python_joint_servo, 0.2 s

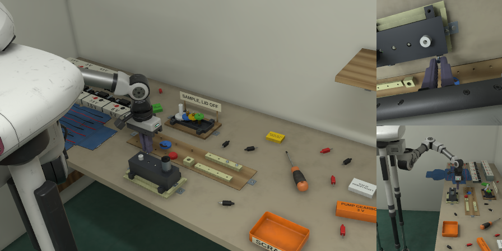R joints -61 107 105 117 81 69 -45, 671 34 74, 0 -1 -100, 13 99 -1, 8. Torso joints 643. Camera -229 -677 892, 72 44 -55, 49 -87 -6
arm.servo_j([-1.059, 1.865, 1.832, 2.050, 1.408, 1.202, -0.788])
arm.gripper.move(0.008)
torso.move(0.643)

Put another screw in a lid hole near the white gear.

arm.servo_j([-1.055, 1.857, 1.845, 2.047, 1.420, 1.194, -0.790])
arm.gripper.move(0.000)
